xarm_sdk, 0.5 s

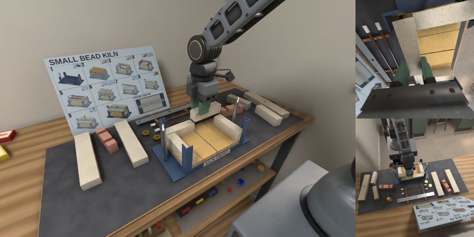R 468 53 129, 0 0 -100, -100 1 0, 29. Base. Camera 109 361 410, 70 -43 -57, -53 -85 -1
arm.set_servo_cartesian([468.4, 53.1, 129.0, -179.9, -0.1, -90.5])
arm.set_gripper_position(262)
base.move(0.0, 0.0, 0.0)

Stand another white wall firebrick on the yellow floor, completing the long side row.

arm.set_servo_cartesian([473.1, 47.0, 113.4, -179.9, -0.1, -90.5])
arm.set_gripper_position(135)
